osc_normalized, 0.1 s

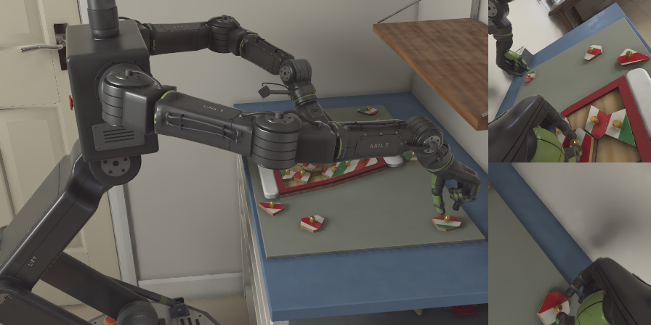R 677 -386 51, 0 0 -100, 98 18 0, 12, tips 15 28 124, 15 66 125, 7 43 74, -10 40 66, -22 39 59. L 485 -69 51, 0 -1 -100, -23 97 -1, 2, tips 16 -34 124, 16 -57 126, 7 -45 64, -10 -43 57, -22 -42 52. Base. Camera -10 -1425 757, 20 87 -44, 97 -25 -4

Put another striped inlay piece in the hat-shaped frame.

[0.000, -0.004, -0.013, 0.000, 0.000, 0.000, 0.76, 0.000, 0.000, 0.000, 0.000, 0.000, 0.000, 0.000, 0.000, 0.000, 0.000, 0.000, 0.000, 0.000, 0.000, 0.000, 0.006, -0.004, -0.008, 0.000, 0.000, 0.000, 1.00, 0.000, 0.000, 0.000, 0.000, 0.000, 0.000, 0.000, 0.000, 0.000, 0.000, 0.000, 0.000, 0.000, 0.000, 0.000, 0.000, 0.000, 0.000]
